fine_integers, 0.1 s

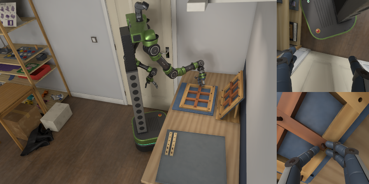R 595 -111 832, -2 4 -100, -19 98 4, 14, tips 0 -17 145, 12 15 147, -12 14 146. L 90 216 684, 7 -3 -100, -92 39 -7, 126, tips 0 75 145, 12 -74 147, -12 -74 147. Base. Camera -142 -1860 2205, 2 80 -60, 98 -13 -13
59499,-11071,83154,2917,-31080,-647,1381,0,-1664,14527,1151,1490,14665,-1151,1365,14633,9017,21602,68403,-17130,25831,-964,12610,0,7518,14543,1151,-7409,14653,-1151,-7409,14653,0,0,0

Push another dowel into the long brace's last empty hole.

59538,-11144,84275,2915,-31076,-650,1582,0,-1872,14593,1151,1529,14674,-1152,1330,14621,9033,21619,68396,-17124,25823,-947,12610,0,7519,14543,1152,-7410,14652,-1152,-7410,14652,1,0,0
